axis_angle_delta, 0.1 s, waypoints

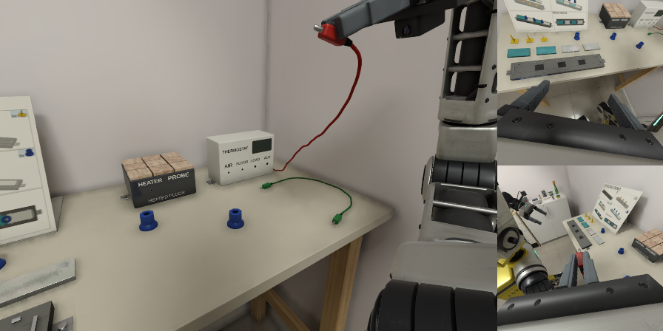R 193 -346 350, 53 73 -42, 82 -57 5, 12. L 275 192 226, 56 -47 -68, -66 -75 -3, 110. Base. Head -52 20. Camera 98 -73 297, 58 -74 -34, -78 -62 0

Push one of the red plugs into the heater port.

right position: -0.9 2.9 5.8; rotation: 0.37 -0.77 0.53 0.7; gripper: 0.0
left position: 0.0 0.0 0.0
base: 0.0 0.0 0.0
head: 0.1 0.0
